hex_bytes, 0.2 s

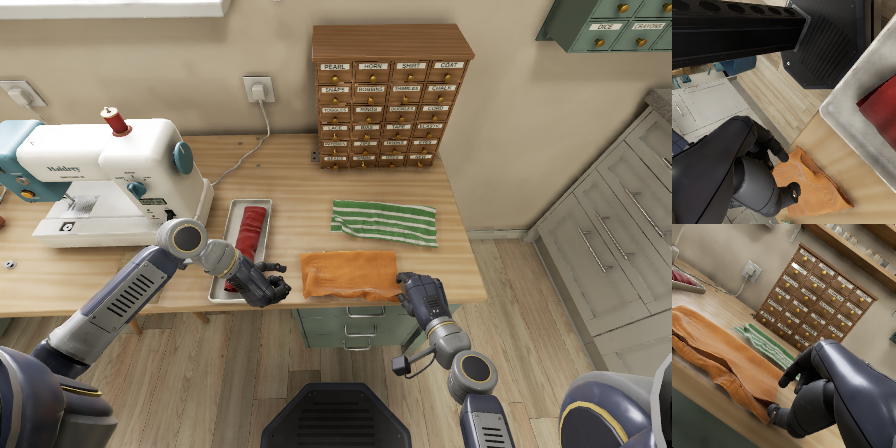R 149 641 266, -18 83 52, -15 -55 82, 12, tips 15 27 124, 16 66 125, 7 43 74, -10 40 66, -21 39 60. L -116 609 275, 60 62 51, -26 -46 85, 16, tips 15 -25 124, 15 -68 125, 7 -43 74, -10 -40 66, -21 -39 60. Base. Head 0 55. Camera 904, 0 82 57, 100 0 0

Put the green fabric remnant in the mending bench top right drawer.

7C17F87D3800800800DF88008008008008008008008008008008008008008008007E282B7B9800800800D65800800800800800800800800800800800800800800800800800800800800
